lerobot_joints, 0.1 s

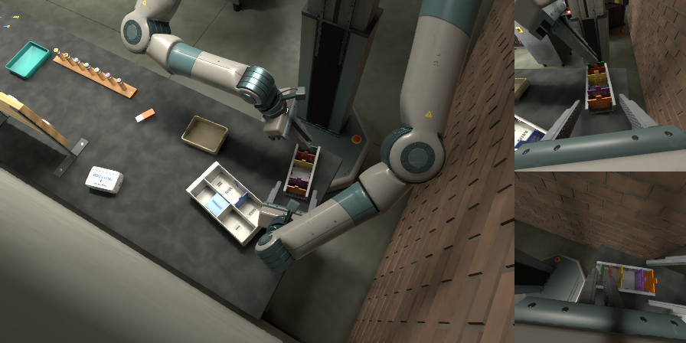R joints 46 20 -87 115 -126 65 -13, 359 110 915, -12 50 -86, 97 23 0, 15. L joints 56 19 -80 52 102 -105 46, 494 149 887, -76 -17 -63, -22 97 0, 90. Torso joints 903. Camera 799 272 1824, -30 -24 -92, -49 87 -7
{"right_j1.pos": 45.8, "right_j2.pos": 20.2, "right_j3.pos": -86.9, "right_j4.pos": 114.6, "right_j5.pos": -126.3, "right_j6.pos": 64.8, "right_j7.pos": -13.3, "right_grip.pos": 12, "left_j1.pos": 55.6, "left_j2.pos": 18.8, "left_j3.pos": -80.4, "left_j4.pos": 52.0, "left_j5.pos": 101.5, "left_j6.pos": -104.6, "left_j7.pos": 45.8, "left_grip.pos": 70, "t1.pos": 903.1}

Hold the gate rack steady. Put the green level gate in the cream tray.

{"right_j1.pos": 44.7, "right_j2.pos": 19.3, "right_j3.pos": -87.5, "right_j4.pos": 112.6, "right_j5.pos": -127.6, "right_j6.pos": 63.8, "right_j7.pos": -13.8, "right_grip.pos": 12, "left_j1.pos": 54.3, "left_j2.pos": 18.1, "left_j3.pos": -80.7, "left_j4.pos": 50.8, "left_j5.pos": 100.4, "left_j6.pos": -103.4, "left_j7.pos": 44.6, "left_grip.pos": 70, "t1.pos": 903.3}
